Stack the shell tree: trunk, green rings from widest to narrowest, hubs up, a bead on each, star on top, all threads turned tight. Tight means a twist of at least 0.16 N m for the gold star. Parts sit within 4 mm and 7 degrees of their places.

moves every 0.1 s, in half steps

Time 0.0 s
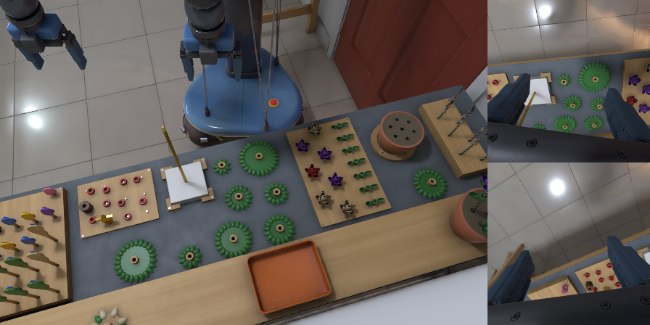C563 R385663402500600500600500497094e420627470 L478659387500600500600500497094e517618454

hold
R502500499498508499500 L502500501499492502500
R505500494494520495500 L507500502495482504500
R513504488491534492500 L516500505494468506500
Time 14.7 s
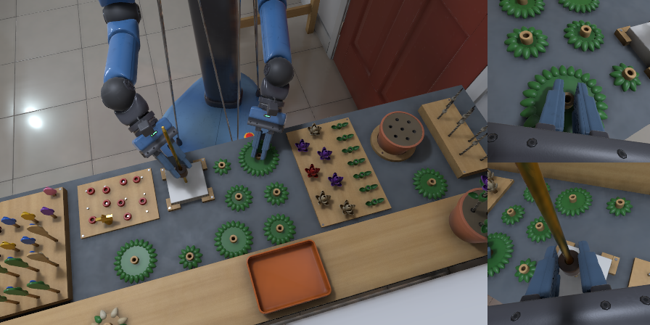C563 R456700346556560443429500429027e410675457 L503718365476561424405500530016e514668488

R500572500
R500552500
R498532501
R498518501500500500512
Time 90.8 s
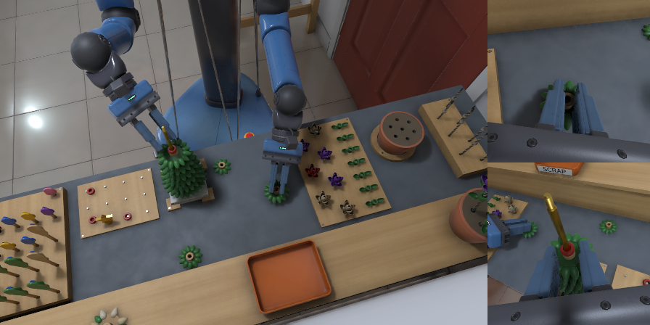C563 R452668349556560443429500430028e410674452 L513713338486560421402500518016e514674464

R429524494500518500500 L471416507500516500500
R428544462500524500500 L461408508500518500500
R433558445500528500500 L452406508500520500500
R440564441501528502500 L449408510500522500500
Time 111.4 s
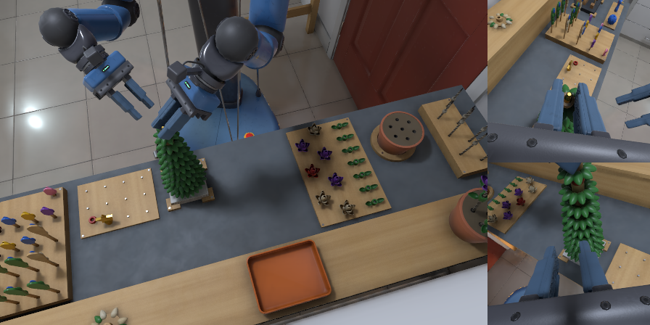C563 R439665368564560451439501421028e408675462 L452651346433560457446500584018e508671427

L500502500
hold
hold
hold
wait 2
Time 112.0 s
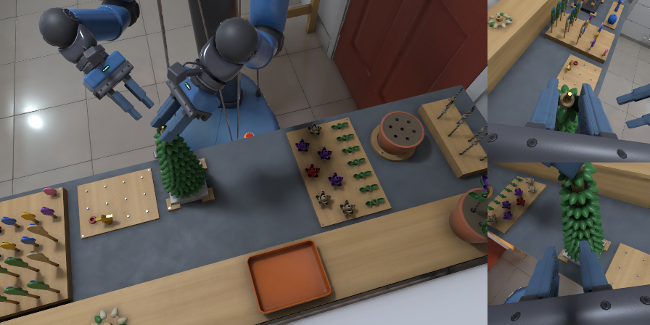C563 R439665368564560451439501421028e408675462 L452651346433560457447500584028e508671427

R498504494502496506500 L513496509
R496510487505490509500 L528492516
R490518474508486512500 L546490519500502500500
R484526463512482517500 L557494514500504500500
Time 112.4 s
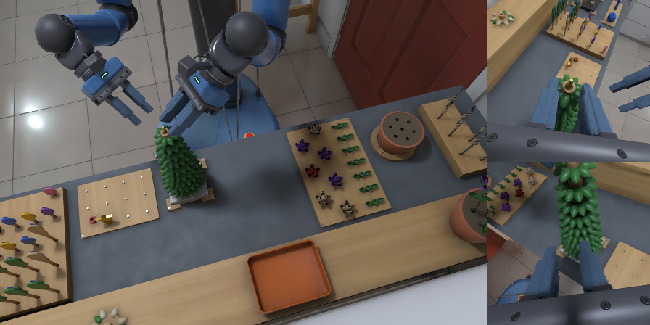C563 R438667365563565458444500417028e407674455 L458650349432560458447500585028e510672428

R478534450513480521500 L550508478500508500500
R472540444513478523500 L536526441500512500500
R469542440512476526500 L521538425500512500500
R467542439510476526500 L509544426500512500500
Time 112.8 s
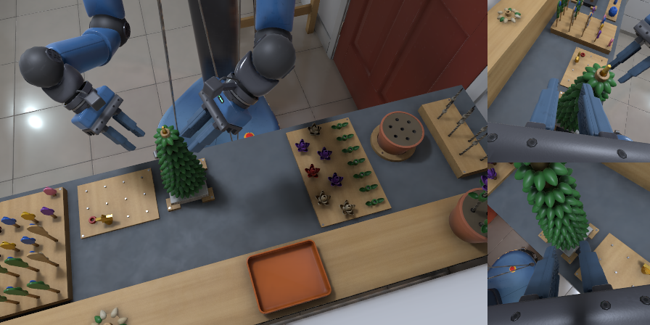C563 R432676353556579475460500409028e405670436 L466655339429560463454500589028e513670423

R466542444510476524500 L502544437500512500500
R463540447508476525500 L499540450500510500500
R461536449506476525500 L498530467500506500500
R461534449504476526500 L498520480498504501500
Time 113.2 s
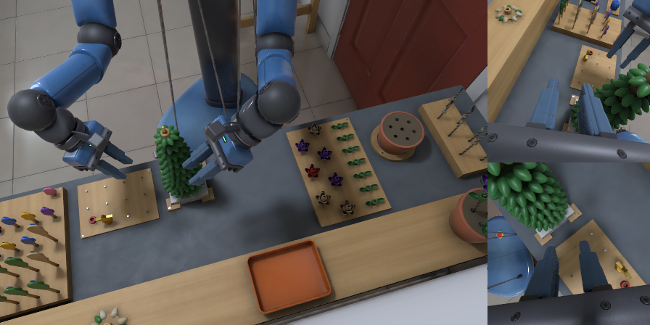C563 R425684342545589489476500403028e404662420 L466663328426560469461499592028e513667416

R461532453502474527500 L499510490
R460530458502474527500
R463528461502474527500
R464526463499474525500
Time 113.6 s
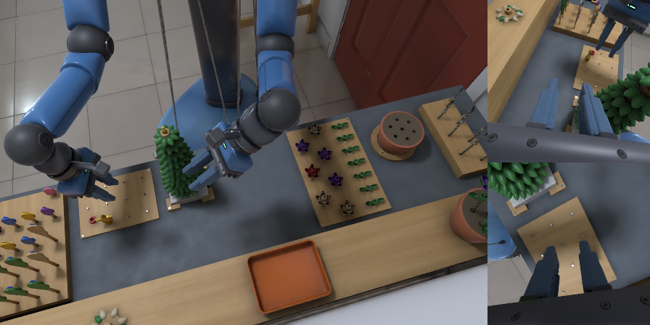C563 R416692332528596499496501400028e405654408 L466665326426560469462500592028e513667415

R462526466497474526500
R463526469495476525500
R471530473494478523500
R477532480496480520500
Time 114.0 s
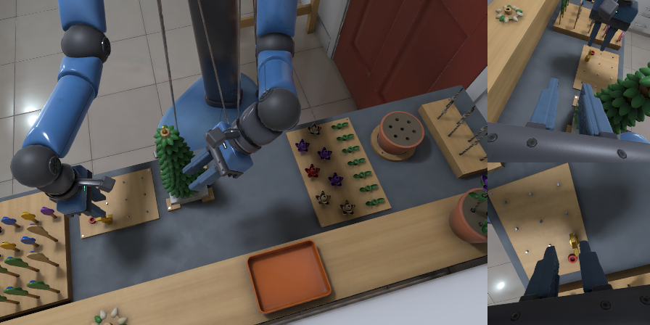C563 R407699324507600501517500402028e406649402 L466665326426560469462500592028e513667415

R486528488496486514500
R493526496499492509500
R498516501499496504500
hold
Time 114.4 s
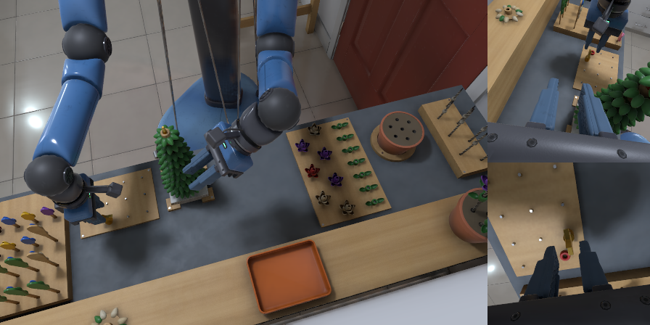C563 R405704322500600500525500403028e407648402 L466665326426560469462500592028e513667415

hold
R501508502
R499518502
R499532502500498500500
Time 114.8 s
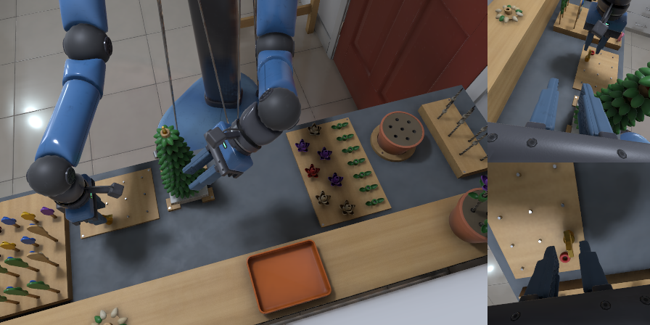C563 R405706322500600500525500403028e407648402 L466665326426560469462500592028e513667415

R500542500
R500536500
R500524500
R500516500
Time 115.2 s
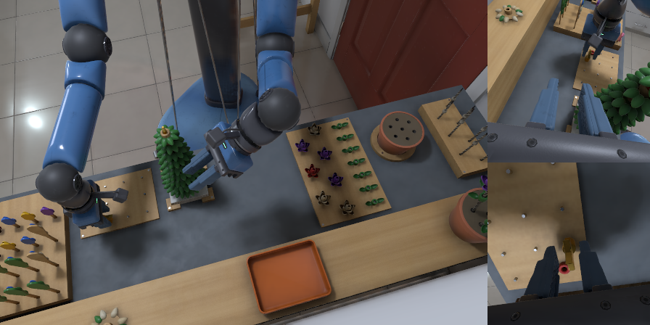C563 R405714322500600500526500403028e407648402 L466665326426560469462500592028e513667415

R500510500
hold
hold
R500500500500500500472
hold
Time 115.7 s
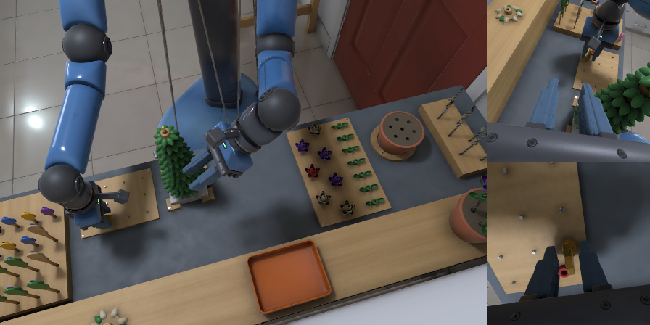C563 R405716322500600500526500403028e407648402 L466665326426560469462500592028e513667415

hold
hold
hold
hold
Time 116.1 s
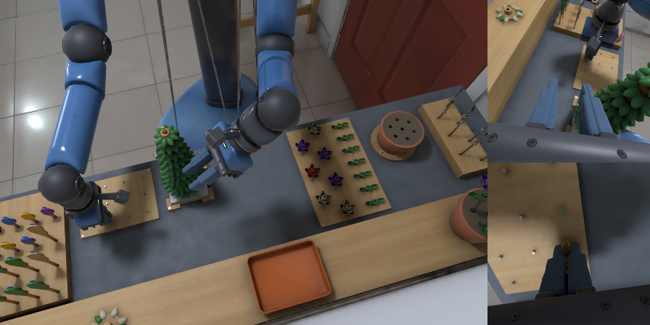C563 R405716322500600500526500403008e407648402 L466665326426560469462500592028e513667415

hold
hold
R500488500
R501474502
R501460510
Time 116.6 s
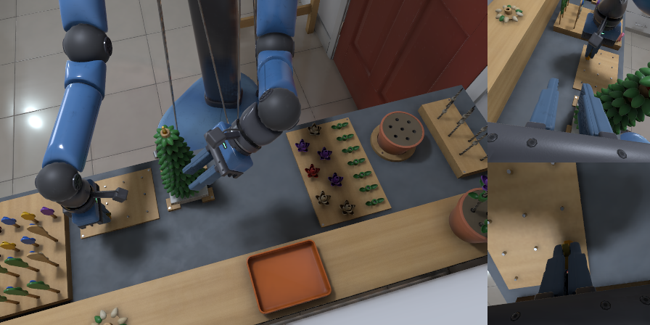C563 R405712322500600500526500403008e407648402 L466665326426560469462500592028e513667415

R501450523
R499460552
R499482578
R497500580
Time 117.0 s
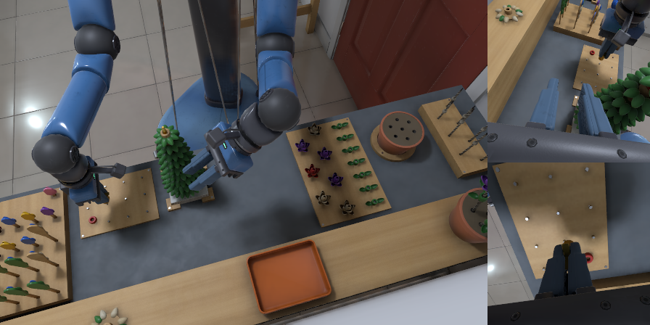C563 R405705335500600499526500403008e407657412 L466665326426560469462500592028e513667415

R498510568
R500520542
R501524516
R499516504
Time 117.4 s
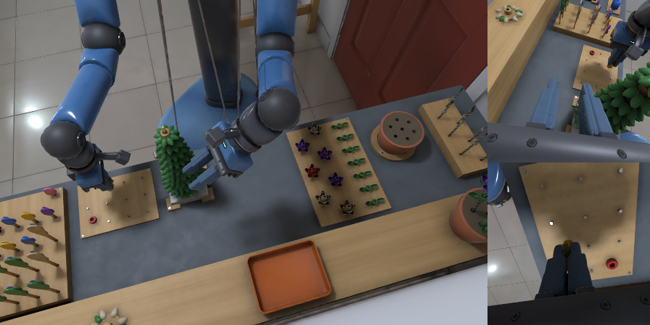C563 R405709343500600500526500403008e407663421 L466665326426560469462500592028e513667415

hold
R500500500
hold
R500500500
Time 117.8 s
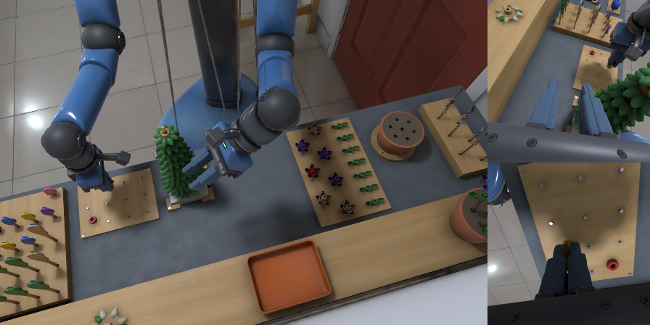C563 R405709343500600500526500403008e407663421 L466665326426560469462500592028e513667415

R500508500
R500518500
R500522500
R500520500
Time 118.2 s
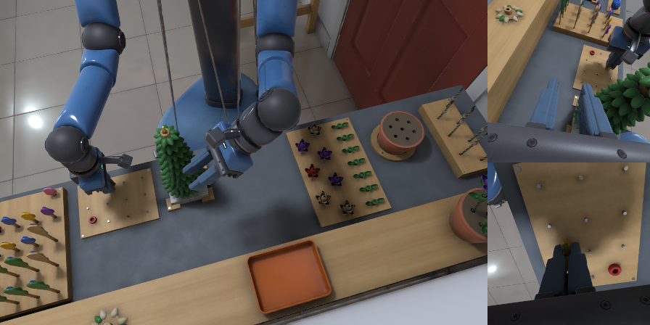C563 R405713342500600500526500403008e407663422 L466665326426560469462500592028e513667415

R501514502
R501510502
R500506500
R500502500500500500520
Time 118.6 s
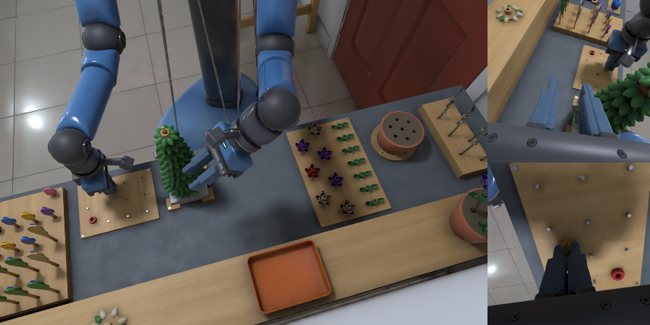C563 R405715343500600500526500403008e407664422 L466665326426560469462500592028e513667415

hold
hold
hold
R500498500
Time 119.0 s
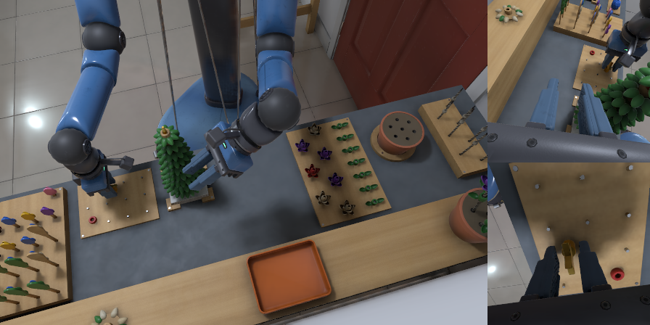C563 R405715343500600500526500403028e407664422 L466665326426560469462500592028e513667415

R500490500
R500478500
R501464502
R500456500
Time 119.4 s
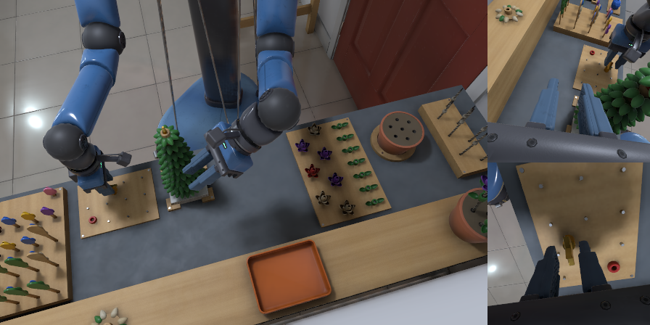C563 R405710343500600500526500403028e407663422 L466665326426560469462500592028e513667415

R500460500
R500468500
R500482500
hold
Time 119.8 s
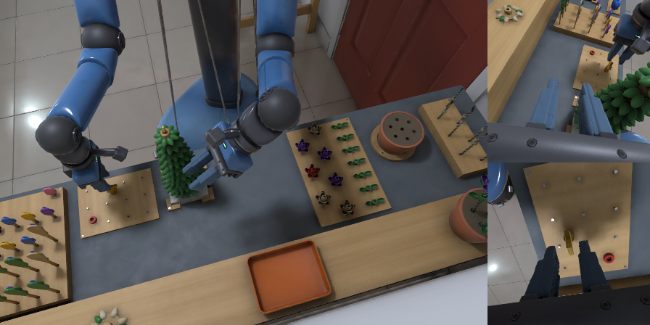C563 R405704343500600500526500403028e407663421 L466665326426560469462500592028e513667415

hold
R499500498501506496500 L512500513
R499498496502512493500 L529500527
R498498494501518491500 L545500537
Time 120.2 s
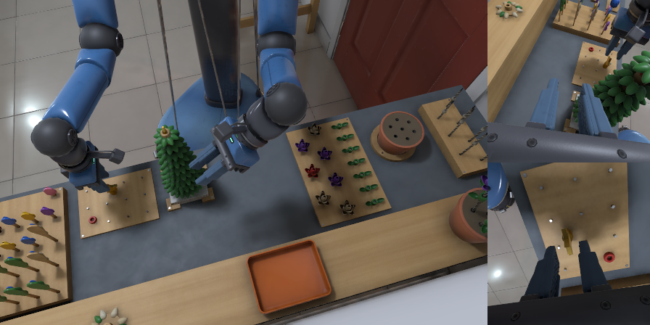C563 R405704342503600501520500402028e407662420 L471665330426560469462500592028e514668418

R499500490502522487500 L551498545
R498498486501526483500 L543498537
R495498483501530483500 L527500525
R494500481499530484500 L512502511501502498500
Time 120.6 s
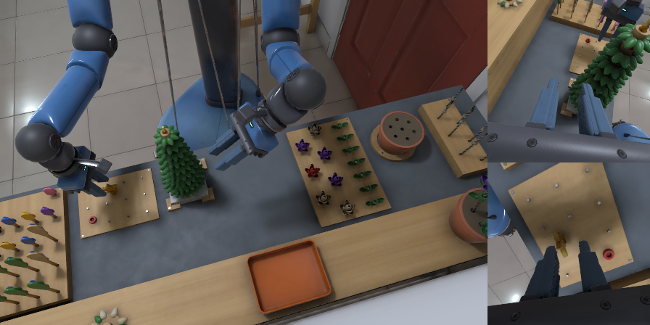C563 R404704338516599500499500400028e404660417 L479665337426560469462500592028e517671424

R492500481499530482500
R492498481499530482500 L500498500500500500500
R494498481497530482500
R495498483495530483500
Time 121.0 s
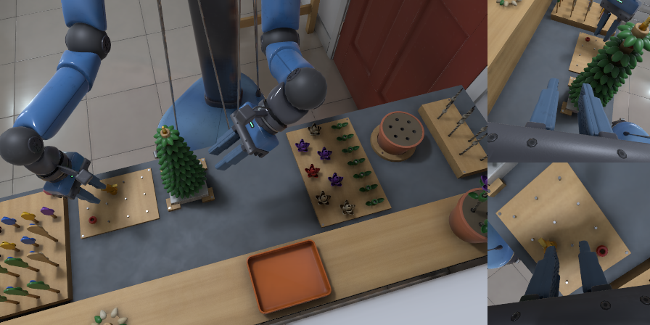C563 R403704335527596494478500402028e400660416 L479665337426560470462500592028e517671424

R493498483495530483500 L500500500
R493498483495530483500
R493500483493530485500
R493500483491530486500
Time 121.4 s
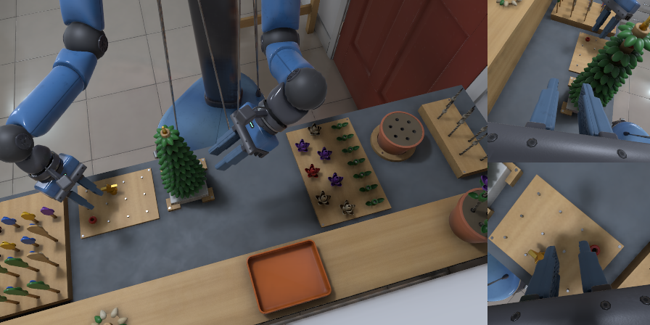C563 R401704330537591481454500411028e397661418 L479665337426560470462500592028e517671424

R493498483491530484500
R493498483489530485500
R491500484490530486500
R493500483490530486500
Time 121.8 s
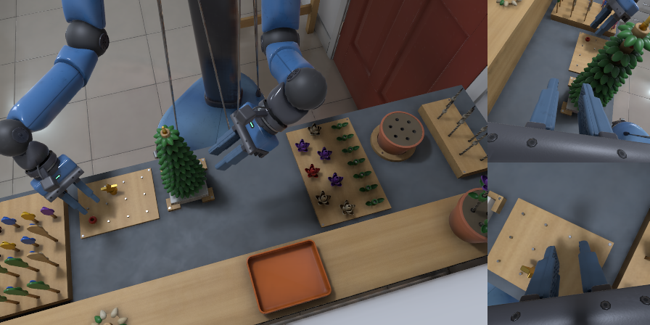C563 R399704326541584465434500425028e397663423 L479665337426560470462500592028e517671424

R493498483488530487500
R491502486486530488500
R491502484486530490500
R491504486486530490500
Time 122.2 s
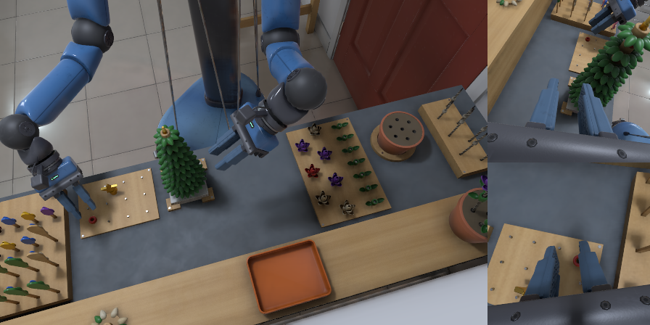C563 R397704323538576447419500442028e397666429 L479665337426560470462500592028e517671424

R494506487484530490500
R495512489485528492500
R495514491488524493500
R496516495491516497500
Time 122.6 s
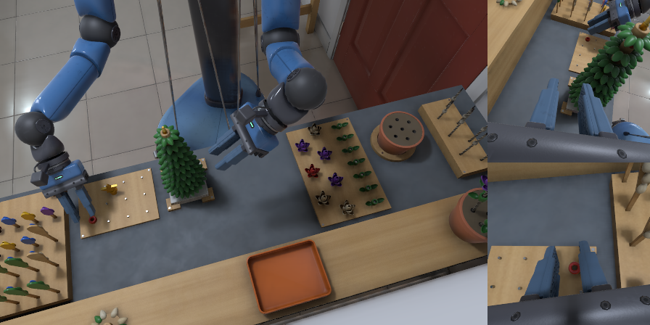C563 R396707321530568433409500459028e400669436 L479665337426560470462500592028e517671424

R497516497493510498500
R498510499498506499500
hold
hold
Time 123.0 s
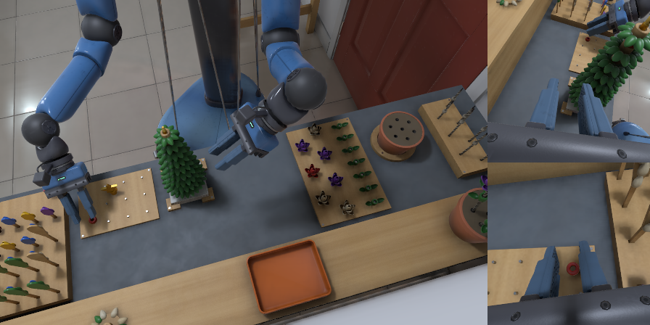C563 R396709320528567431407500462028e400670438 L479665337426560470462500592028e517671424

R502514501
R502530501
R501534502
R500530500
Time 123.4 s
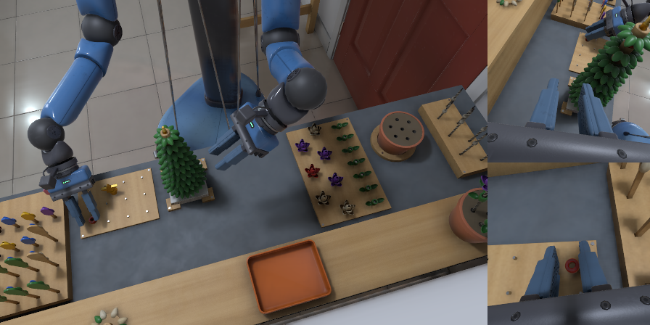C563 R396715321528567431407500462028e401670438 L479665337426560470462500592028e517671424

R500524500
R500514500
R501506502
hold
R500500500500500500472
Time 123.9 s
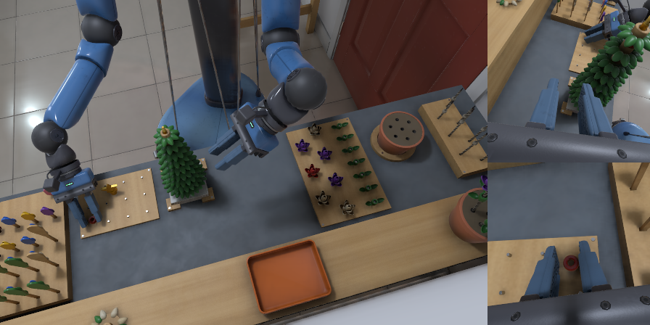C563 R396718321528567431407500462028e400670438 L479665337426560470462500592028e517671424

hold
hold
hold
hold
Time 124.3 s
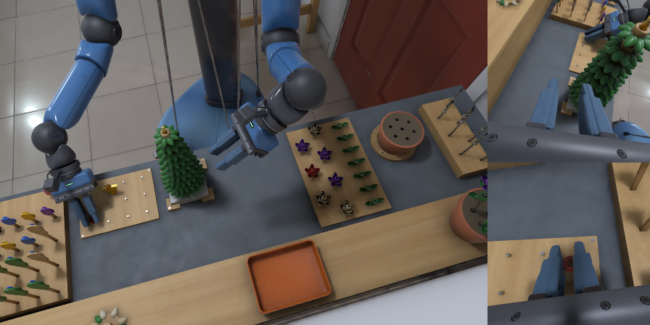C563 R396718320528567431407500462017e400670438 L479665337426560470462500592028e517671424

hold
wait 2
R500486500
R501472502
R508454506500498500500
